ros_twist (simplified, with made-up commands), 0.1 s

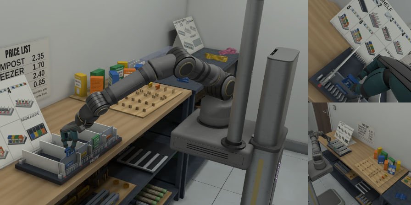R 441 452 109, 0 1 -100, 100 0 0, 0, tips 13 31 104, 13 48 105, 6 38 52. Base. Camera -313 1389 757, 40 -84 -36, -89 -45 6

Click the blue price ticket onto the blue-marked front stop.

twist: {linear: {x: 0.006, y: 0.006, z: -0.038}, angular: {x: 0.00, y: 0.00, z: 0.00}}
gripper: {position: 0.000}
thumb: {thumb_x: 0.000, thumb_y: 0.000, thumb_z: 0.000}
index: {index_x: 0.000, index_y: 0.000, index_z: 0.000}
middle: {middle_x: 0.000, middle_y: 0.000, middle_z: 0.000}
cmd_vel: {linear: {x: 0.000, y: 0.000}, angular: {z: 0.00}}
